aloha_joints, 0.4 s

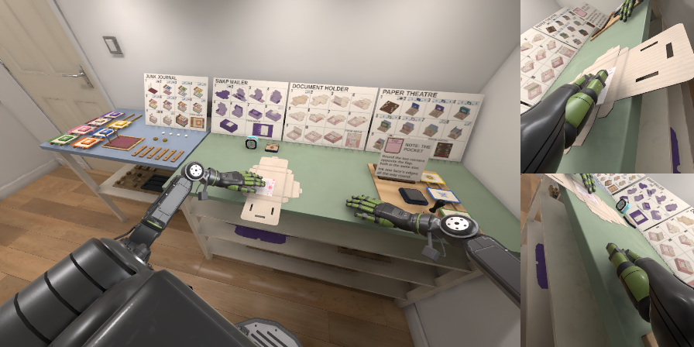R joints 62 36 -74 66 120 -46 -69, 577 -107 770, 10 29 -95, 28 91 31, 23, tips 56 104 74, 26 139 102, 4 145 111, -18 142 100, -40 123 85. L joints 2 40 13 97 81 -69 -51, 457 348 773, 22 -21 -95, -69 66 -30, 26, tips 55 -104 75, 27 -143 98, 5 -146 109, -17 -144 98, -40 -122 85. Torso joints 343. Base. Head 31 42. Camera 94 44 1318, 63 38 -67, 52 -86 0
[0.035, 0.701, 0.232, 1.699, 1.416, -1.209, -0.890, 0.27, 0.055, -0.104, 0.075, 0.027, -0.143, 0.098, 0.005, -0.146, 0.109, -0.017, -0.144, 0.098, -0.040, -0.122, 0.085, 1.089, 0.624, -1.300, 1.160, 2.103, -0.807, -1.197, 0.24, 0.056, 0.104, 0.074, 0.026, 0.139, 0.102, 0.004, 0.145, 0.111, -0.018, 0.142, 0.100, -0.040, 0.123, 0.085, 0.343, 0.000, 0.000, 0.000, 0.544, 0.733]

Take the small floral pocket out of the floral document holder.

[0.050, 0.726, 0.237, 1.735, 1.417, -1.234, -0.834, 0.30, 0.055, -0.104, 0.075, 0.027, -0.142, 0.097, 0.004, -0.152, 0.103, -0.017, -0.145, 0.098, -0.040, -0.123, 0.086, 1.199, 0.517, -1.462, 1.288, 1.970, -0.636, -0.892, 0.28, 0.056, 0.104, 0.074, 0.026, 0.143, 0.098, 0.004, 0.150, 0.105, -0.018, 0.144, 0.098, -0.040, 0.123, 0.086, 0.344, 0.000, 0.000, 0.000, 0.544, 0.733]
